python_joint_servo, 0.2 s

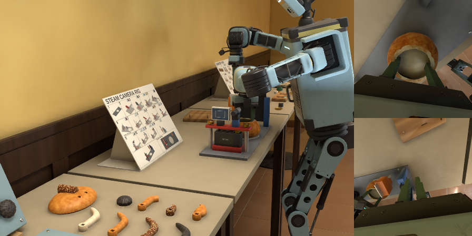R joints 116 44 -94 124 101 -89 95, 359 -166 1095, 0 0 -100, -27 -96 0, 14. L joints 85 39 -92 128 71 -87 15, 315 124 931, 0 -2 -100, -97 -25 0, 63. Torso joints 498. Base. Camera 381 2009 1376, 13 -97 -22, -99 -13 -2
right.servo_j([2.031, 0.772, -1.642, 2.165, 1.771, -1.552, 1.658])
right.gripper.move(0.014)
left.servo_j([1.479, 0.675, -1.600, 2.239, 1.242, -1.522, 0.255])
left.gripper.move(0.063)
torso.move(0.498)
base.move(0.000, 0.000, 0.000)

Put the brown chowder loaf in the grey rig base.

right.servo_j([2.032, 0.771, -1.641, 2.165, 1.772, -1.553, 1.658])
left.servo_j([1.476, 0.678, -1.602, 2.239, 1.237, -1.519, 0.252])
left.gripper.move(0.053)
